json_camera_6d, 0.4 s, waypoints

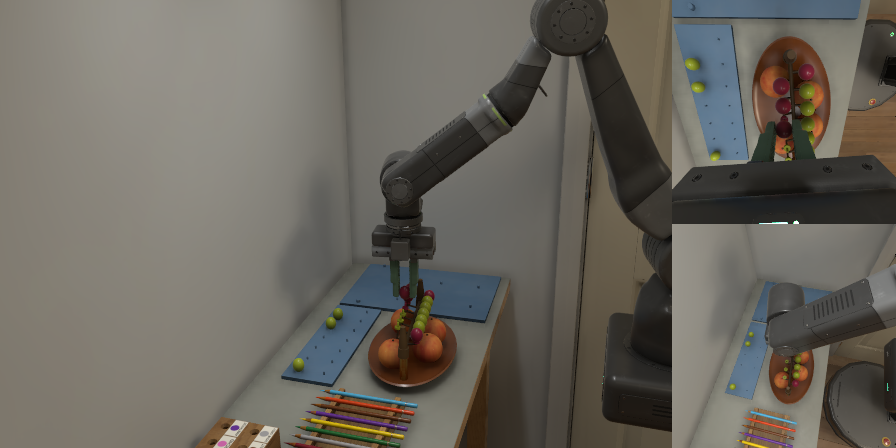R 129 123 1328, 5 94 33, 96 4 -26, 20. Camera 703, -5 -94 -34
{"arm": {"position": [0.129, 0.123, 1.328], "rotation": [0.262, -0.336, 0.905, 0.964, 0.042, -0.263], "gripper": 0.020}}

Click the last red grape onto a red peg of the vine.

{"arm": {"position": [0.129, 0.127, 1.329], "rotation": [0.267, -0.342, 0.901, 0.963, 0.048, -0.267], "gripper": 0.000}}
